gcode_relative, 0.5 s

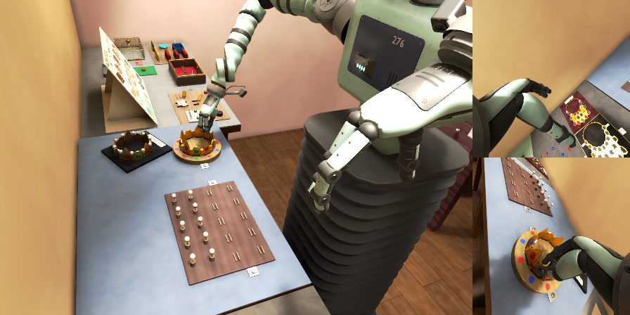R 356 -357 58, 5 -1 -100, 80 60 4, 0, tips 12 33 104, 20 46 106, 5 46 105. L 421 372 462, 0 0 -100, -100 0 0, 81, tips 13 10 103, 18 -89 104, 3 -90 105. Base. Camera 615 533 651, -31 -73 -61, -94 34 6

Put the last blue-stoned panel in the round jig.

T1 G91 G1 X0.0 Y-0.1 Z-4.1 A0.0 B0.0 C0.0 S0.0
T2 G91 G1 X-0.4 Y0.1 Z0.3
